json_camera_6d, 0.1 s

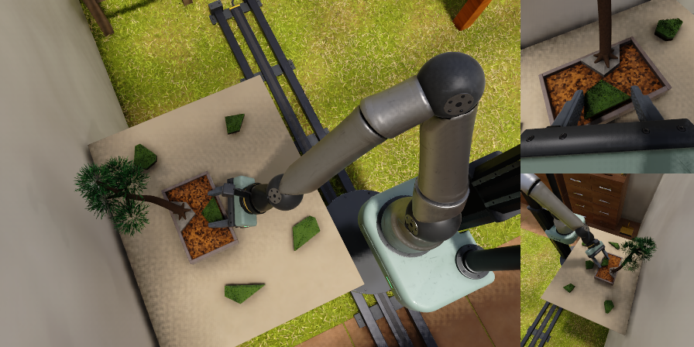R -112 86 972, -73 21 65, -5 -96 26, 67. Base. Camera 1041, 0 -26 -97
{"arm": {"position": [-0.112, 0.086, 0.972], "rotation": [-0.680, -0.158, -0.716, -0.050, -0.964, 0.260], "gripper": 0.067}, "base": [0.000, 0.000, 0.000]}

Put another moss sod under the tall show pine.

{"arm": {"position": [-0.112, 0.087, 0.977], "rotation": [-0.680, -0.158, -0.716, -0.050, -0.964, 0.261], "gripper": 0.063}, "base": [0.000, 0.000, 0.000]}
